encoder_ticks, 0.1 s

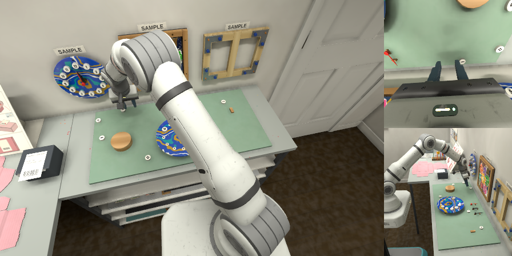R joints -34 50 80 -11 38 35, 643 359 100, 24 2 -97, -12 99 -1, 34. Torso joints 525. Base. Head -7 53. Camera -3 142 748, 59 -7 -80, -12 -99 0
1663,2612,2963,1922,2484,2443,34,525,0,0,2048,1971,2654

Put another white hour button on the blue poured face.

1657,2678,2845,1961,2496,2295,34,525,0,0,2048,1971,2654
